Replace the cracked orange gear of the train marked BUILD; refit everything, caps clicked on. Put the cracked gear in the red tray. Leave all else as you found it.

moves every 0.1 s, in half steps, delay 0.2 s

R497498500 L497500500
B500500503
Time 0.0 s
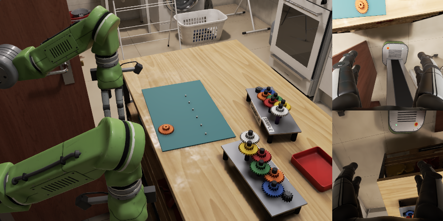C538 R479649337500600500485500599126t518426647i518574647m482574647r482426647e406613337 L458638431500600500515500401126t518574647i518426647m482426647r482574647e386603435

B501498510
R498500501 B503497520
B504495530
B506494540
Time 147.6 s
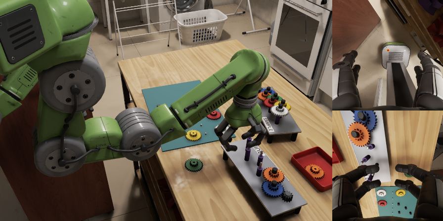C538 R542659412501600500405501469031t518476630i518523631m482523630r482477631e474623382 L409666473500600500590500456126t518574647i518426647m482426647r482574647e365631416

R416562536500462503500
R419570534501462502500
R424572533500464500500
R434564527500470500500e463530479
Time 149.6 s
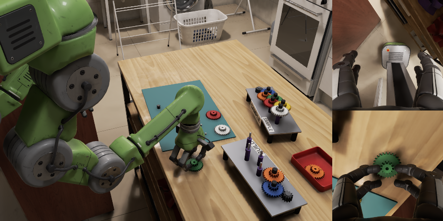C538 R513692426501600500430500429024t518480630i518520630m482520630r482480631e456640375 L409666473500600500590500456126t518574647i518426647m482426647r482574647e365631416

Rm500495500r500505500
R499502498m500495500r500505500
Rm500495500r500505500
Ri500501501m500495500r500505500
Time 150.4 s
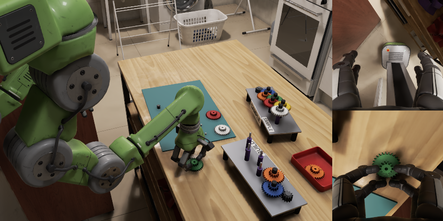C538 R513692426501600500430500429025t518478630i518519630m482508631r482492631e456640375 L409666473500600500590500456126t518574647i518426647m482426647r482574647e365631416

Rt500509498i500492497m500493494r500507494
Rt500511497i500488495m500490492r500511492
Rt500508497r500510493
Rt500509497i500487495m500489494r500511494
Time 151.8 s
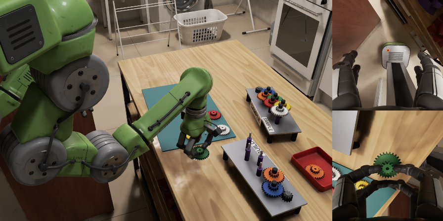C538 R520673422500600500430501428020t518482630i518519630m482506629r482495630e462629378 L409666473500600500590500456126t518574647i518426647m482426647r482574647e365631416

R586440460498498501500
R593466459499496498500
R590494459
R571512467
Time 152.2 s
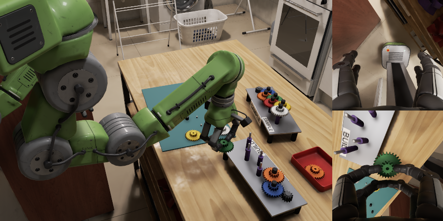C538 R538659415499600500431500427020t518482630i518519630m482506629r482495629e475621382 L409666473500600500590500456126t518574647i518426647m482426647r482574647e365631416

R550514476
R523508487500498497500
R505502496
hold
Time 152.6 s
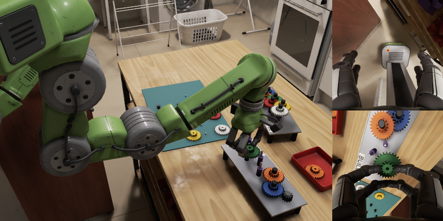C538 R552661409499600500432499426020t518482630i518519630m482506629r482495629e483621383 L409666473500600500590500456126t518574647i518426647m482426647r482574647e365631416

hold
hold
R502500496500502500500
R505502493500504500500
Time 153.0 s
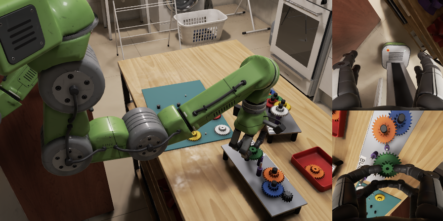C538 R552661409500600500433500426020t518482630i518519630m482506629r482495629e483622383 L409666473500600500590500456126t518574647i518426647m482426647r482574647e365631416

R507502492500506500500
R507502492
R507502492500504500500
R505502493502504499500
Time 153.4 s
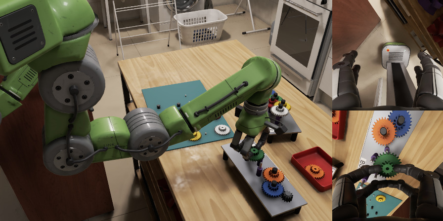C538 R553662408500600500431500428020t518482630i518519630m482506629r482495629e484622383 L409666473500600500590500456126t518574647i518426647m482426647r482574647e365631416

R505502493502504499500
R505502491500504500500
R505502491500504500500
R507502492499506498500
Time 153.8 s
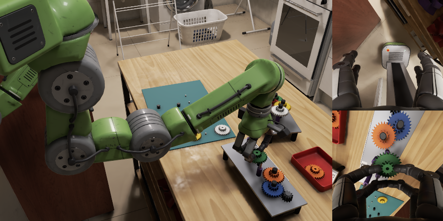C538 R555663406500600500429500430020t518482630i518519630m482506629r482495629e485623383 L409666473500600500590500456126t518574647i518426647m482426647r482574647e365631416

R507502492
R505502493500504500500
R505504493
R503506495500502500500
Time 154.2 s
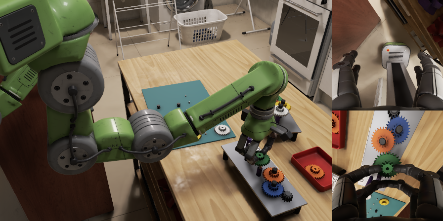C538 R557664405500600500427500432020t518482630i518519630m482506629r482495629e486623383 L409666473500600500590500456126t518574647i518426647m482426647r482574647e365631416

R502508496
R499508498
R497508500
R497508500
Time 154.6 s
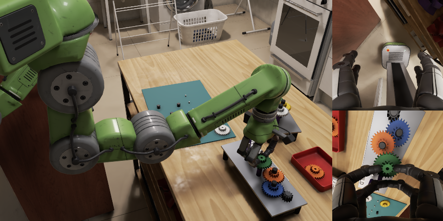C538 R558666404500600500426500433020t518482630i518519630m482506629r482495629e487624382 L409666473500600500590500456126t518574647i518426647m482426647r482574647e365631416

R497512500
R497510500
R497510500
R496510498
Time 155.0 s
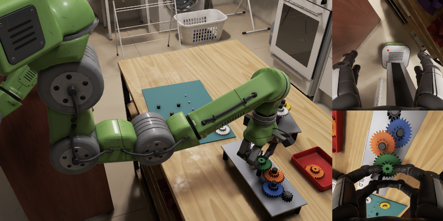C538 R558668404500600500426500433020t518482630i518519630m482506629r482495629e487626382 L409666473500600500590500456126t518574647i518426647m482426647r482574647e365631416

R496510498
R497510500
R497508500
R497508500
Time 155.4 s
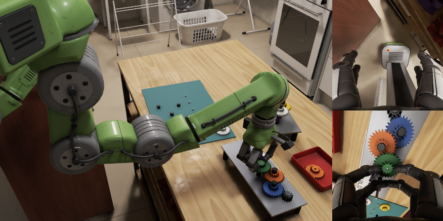C538 R558670404500600500426500433020t518482630i518519630m482506629r482495629e487627382 L409666473500600500590500456126t518574647i518426647m482426647r482574647e365631416

hold
hold
hold
Rt500506497i500490495m500492495r500508495
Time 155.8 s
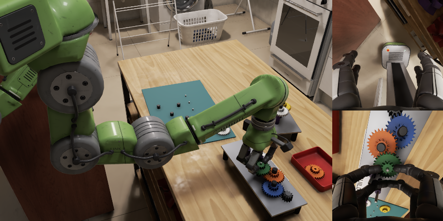C538 R558672404500600500426500433020t518482630i518519630m482506629r482495629e486628382 L409666473500600500590500456126t518574647i518426647m482426647r482574647e365631416

Rt500502499i500496499m500497499r500503499
Rt500499500i500501500m500501500r500499500
Rt500498500r500499500
Rt500498500i500502500m500502499r500498499
Rt500497500i500502500m500502499r500498499
Rt500495501i500505500m500506500r500494500
Ri500506501m500511501r500489501
Ri500506501r500490501
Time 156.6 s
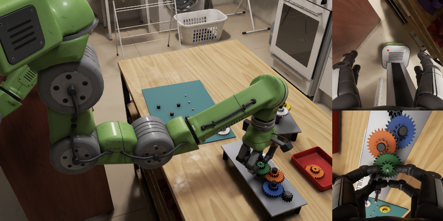C538 R558672404500600500426500433026t518479630i518521630m482509629r482491629e486628382 L409666473500600500590500456126t518574647i518426647m482426647r482574647e365631416

Ri500505501m500507501
Rt500497502i500506501m500505501r500495500
Rt500493502i500510501m500507500r500493500
Rt500492502i500510501m500506500
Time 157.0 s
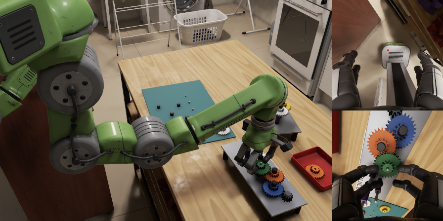C538 R558672404500600500426500433034t518476630i518526630m482519630r482481630e486628382 L409666473500600500590500456126t518574647i518426647m482426647r482574647e365631416

Rt500492502r500495500
R496500498t500495501i500505501
R496484498t500495500i500500501
R499462498t500502499i500493500
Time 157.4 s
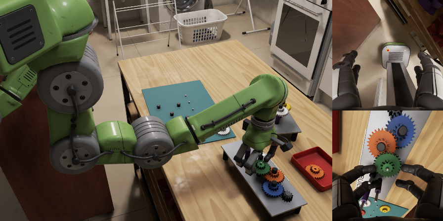C538 R558672404500600500426500433050t518469631i518535631m482525630r482475630e486628382 L409666473500600500590500456126t518574647i518426647m482426647r482574647e365631416

R498442501t500504499i500492500
R492434506r500501500
R473444527500490500500t500504500i500495500
R454462552500480500500t500502500i500498499m500498500r500502500
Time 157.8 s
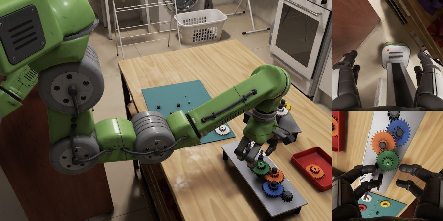C538 R557662404500600500426500433041t518471631i518529631m482525630r482475630e487622383 L409666473500600500590500456126t518574647i518426647m482426647r482574647e365631416

R441482570500474500500t500504499i500494498m500493498r500506498
R434492581500472500500t500504500i500496500m500498500r500502500
R431502583501470502500t500502499i500497499m500498499r500503499
R430510582501470502500t500504499i500494499m500496499r500505499
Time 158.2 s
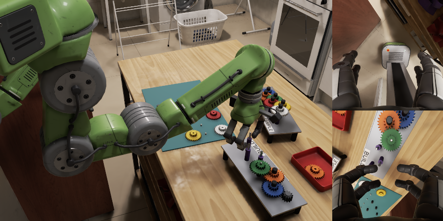C538 R547657418501600500438500422032t518475630i518524630m482521629r482479629e481619386 L409666473500600500590500456126t518574647i518426647m482426647r482574647e365631416

R431518580501470502500t500502500i500499500m500501501r500500501
R433522579501472502500t500501500i500497500m500497500r500502500
R433524579501472502500t500501501i500500501m500502501r500498501
R433526579500472500500t500501500i500498500m500498500r500502500
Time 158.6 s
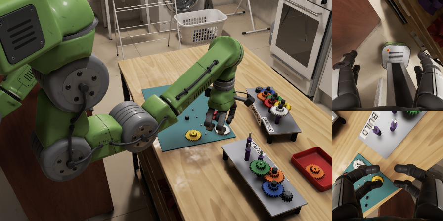C538 R533660435500600500456500410027t518478630i518521630m482520630r482480630e475622390 L409666473500600500590500456126t518574647i518426647m482426647r482574647e365631416

R434526581500472500500t500504499i500494498m500494498r500506498
R434524581501472502500t500501500i500499500m500499500r500501500
R433524579503470500500t500504499i500496499m500496499r500504499
R433524579503470500500t500500501i500502502m500503502r500497502
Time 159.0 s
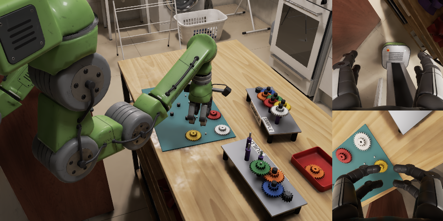C538 R519666452500600499475499403020t518481630i518517629m482516629r482484629e472625395 L409666473500600500590500456126t518574647i518426647m482426647r482574647e365631416

R433524579503472500500
R434524578501472502500
R436524580503472500500
R436524580503472500500i500501500r500499500
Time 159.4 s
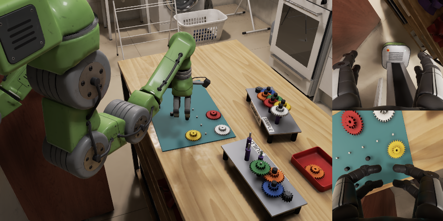C538 R505671469500600499496499400021t518481630i518519631m482519631r482481631e470627403 L409666473500600500590500456126t518574647i518426647m482426647r482574647e365631416

R434526581503472500500
R436526580503472500500
R437524576503472500500
R441522570503474500500
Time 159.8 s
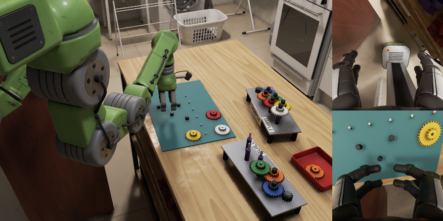C538 R491677486500600499517499401023t518481631i518519631m482519631r482481631e467628414 L409666473500600500590500456126t518574647i518426647m482426647r482574647e365631416

R454518555503480500500
R469512538503486500500
R485506517
hold
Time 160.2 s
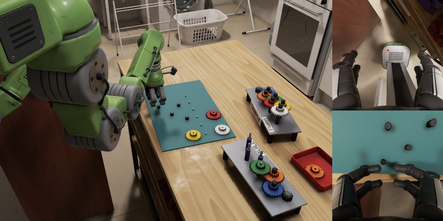C538 R481681498500600499532499405023t518481631i518519631m482519631r482480631e465626423 L409666473500600500590500456126t518574647i518426647m482426647r482574647e365631416

hold
hold
hold
hold
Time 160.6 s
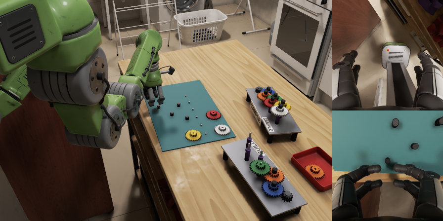C538 R481682499500600500532500405023t518481631i518519631m482519631r482480631e464626424 L409666473500600500590500456126t518574647i518426647m482426647r482574647e365631416

R502498499
R503498498
hold
hold
hold
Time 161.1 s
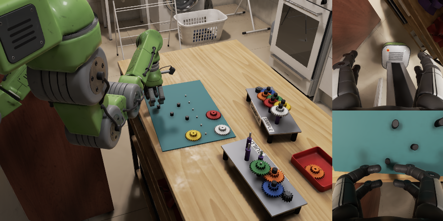C538 R481682499500600500532500405023t518481631i518519631m482519631r482480631e465626424 L409666473500600500590500456126t518574647i518426647m482426647r482574647e365631416

R499516498
R499534498
R499542498
R499538498t500503500i500497500m500497500r500503500
R500526497t500505500i500495500m500495500r500505500
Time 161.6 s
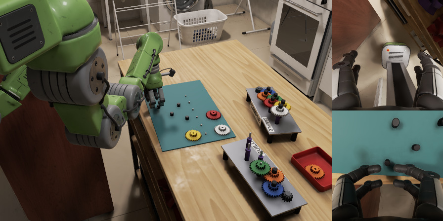C538 R481686499500600500532500405023t518481631i518519631m482519631r482480631e465628424 L409666473500600500590500456126t518574647i518426647m482426647r482574647e365631416

R500512497t500505500i500495500m500495500r500505500
Rt500504500i500495500m500495500r500505500
Rt500503500i500495500m500495500r500505500
Rt500503500i500495500m500495500r500505500
